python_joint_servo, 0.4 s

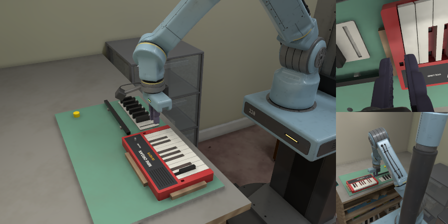R joints -15 42 -31 105 20 48 132, 563 -56 78, 0 1 -100, -2 100 1, 14. Torso joints 524. Base. Camera 855 626 514, -39 -78 -49, -90 44 0
arm.servo_j([-0.257, 0.742, -0.535, 1.834, 0.345, 0.844, 2.300])
arm.gripper.move(0.014)
torso.move(0.524)
base.move(0.000, 0.000, 0.000)

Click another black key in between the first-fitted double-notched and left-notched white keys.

arm.servo_j([-0.094, 0.779, -0.532, 1.784, 0.342, 0.852, 2.164])
